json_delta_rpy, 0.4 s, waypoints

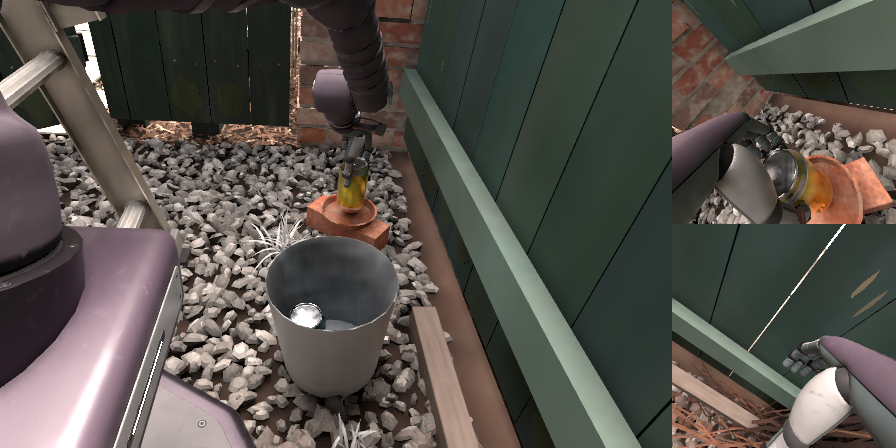R 456 -193 457, 0 0 -100, 100 0 0, 114, tips 15 -24 137, 21 109 141, 4 109 141, -13 110 136, -28 111 118. L 408 836 176, 0 0 -100, -47 -88 0, 60, tips 16 -4 140, 21 -79 141, 4 -78 141, -12 -72 136, -27 -74 121. Camera 276 -50 698, 9 80 -60, 100 -6 8

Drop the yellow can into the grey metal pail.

{"right": {"position": {"x": -0.6, "y": 0.3, "z": 0.0}, "rotation": {"roll": 0.1, "pitch": -0.2, "yaw": 0.1}}, "left": {"position": {"x": -5.3, "y": -33.3, "z": 95.5}, "rotation": {"roll": -0.1, "pitch": 0.0, "yaw": -0.8}, "grip": 0.40, "thumb": {"thumb_x": -2.0, "thumb_y": -5.0, "thumb_z": -1.0}, "index": {"index_x": -0.2, "index_y": 3.6, "index_z": -0.3}, "middle": {"middle_x": 0.2, "middle_y": 2.9, "middle_z": -0.7}, "ring": {"ring_x": 0.0, "ring_y": 0.1, "ring_z": 0.0}, "little": {"little_x": 0.0, "little_y": -0.4, "little_z": 0.0}}}
